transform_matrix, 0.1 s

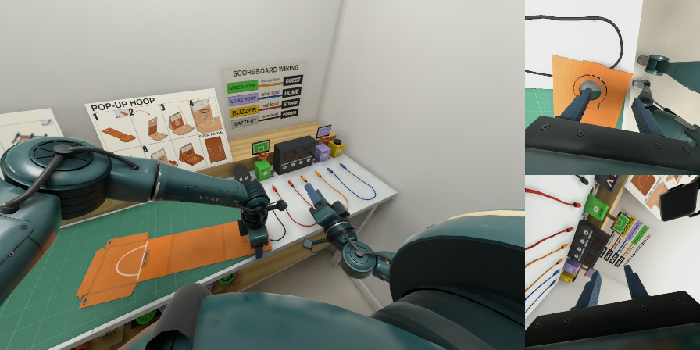R 396 -298 160, 99 -11 0, 7 70 71, 42. L 369 -103 27, 0 0 -100, -99 11 0, 72. Base. Camera 108 -29 546, 70 -26 -66, -34 -94 0
right matrix: 0.079 0.073 0.994 0.396 0.708 0.698 -0.108 -0.298 -0.702 0.712 0.003 0.160; gripper: 0.042
left matrix: -0.107 -0.994 -0.004 0.369 -0.994 0.107 0.002 -0.103 -0.001 0.005 -1.000 0.027; gripper: 0.072
base: 0.000 0.000 0.000

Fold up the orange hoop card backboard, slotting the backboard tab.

right matrix: 0.079 0.073 0.994 0.396 0.708 0.698 -0.107 -0.298 -0.702 0.712 0.004 0.160
left matrix: -0.106 -0.994 -0.005 0.370 -0.994 0.106 0.002 -0.102 -0.001 0.005 -1.000 0.017
